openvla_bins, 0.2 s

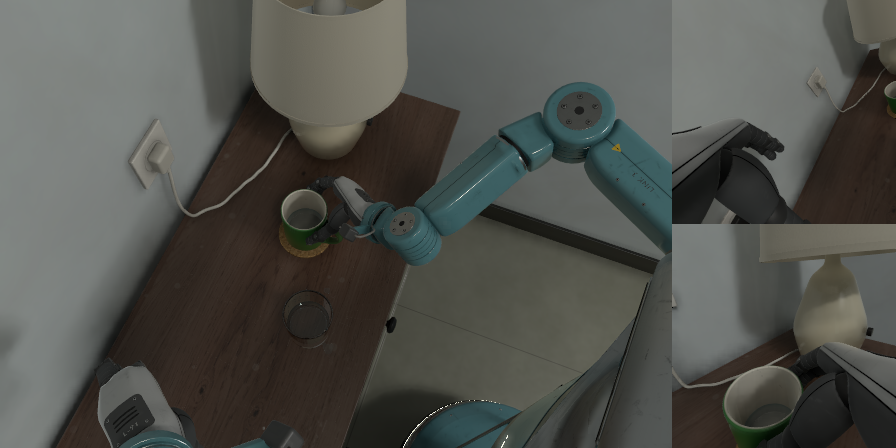R -42 -17 983, -72 32 62, -4 -90 42, 69, tips 15 -1 124, 21 85 125, 4 83 125. L -163 187 545, -2 42 91, 69 67 -29, 96, tips 15 12 123, 21 -106 124, 4 -106 125. Camera 957, 2 -42 -91

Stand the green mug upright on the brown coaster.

128 128 129 128 128 128 147 126 109 130 128 139 129 128 135 129 128 128 128 128 128 128 255 128 128 128 128 128 128 128 128 128
